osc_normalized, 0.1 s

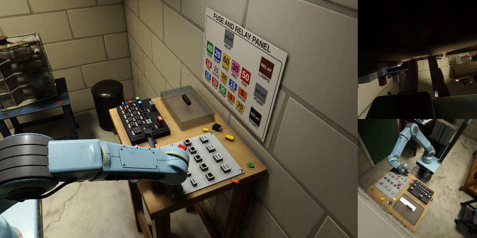R 551 4 864, -20 74 -64, -97 -26 0, 17. Base. Camera 425 -567 1509, 31 71 -63, 92 -40 0

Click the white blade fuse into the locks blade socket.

[-0.001, 0.005, 0.044, -0.008, -0.007, 0.003, 1.00, 0.000, 0.000, 0.000]
